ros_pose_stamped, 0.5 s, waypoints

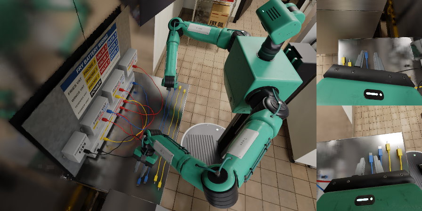R 435 -247 66, -11 -61 -79, -98 18 0, 28. L 608 410 122, 28 54 -80, 88 -47 0, 28. Base. Camera 558 693 1043, -3 -61 -79, -100 -2 5
right_pose: {position: {x: 0.4348, y: -0.2471, z: 0.0660}, orientation: {x: 0.605, y: -0.727, z: 0.209, w: 0.250}}
right_gripper: {position: 0.0277}
left_pose: {position: {x: 0.6080, y: 0.4100, z: 0.1220}, orientation: {x: -0.812, y: -0.489, z: -0.273, w: 0.166}}
left_gripper: {position: 0.0277}
base: {forward: 0.0000, left: 0.0000, turn_left: 0.000}

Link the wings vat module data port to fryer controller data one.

right_pose: {position: {x: 0.4348, y: -0.2481, z: 0.0588}, orientation: {x: 0.589, y: -0.740, z: 0.206, w: 0.251}}
left_pose: {position: {x: 0.6073, y: 0.4173, z: 0.0575}, orientation: {x: -0.760, y: -0.565, z: -0.257, w: 0.192}}
base: {forward: -0.0001, left: 0.0000, turn_left: 0.000}
